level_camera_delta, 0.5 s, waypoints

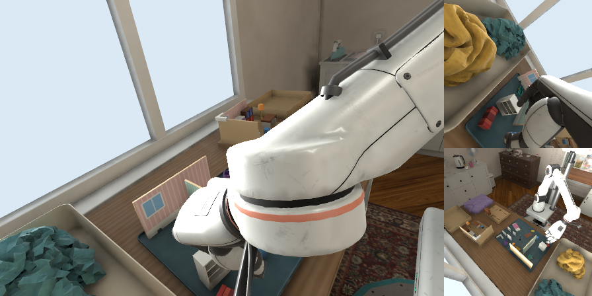R -37 357 263, 20 94 28, -84 1 54, 46, tips 21 20 177, 21 113 178, 9 62 105, -14 57 94, -30 56 85. Base. Camera 486, -7 47 88, 99 14 0

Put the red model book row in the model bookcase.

R485551475501493500501t500499500i500500500m500500500r500500500l501500500 B500500500
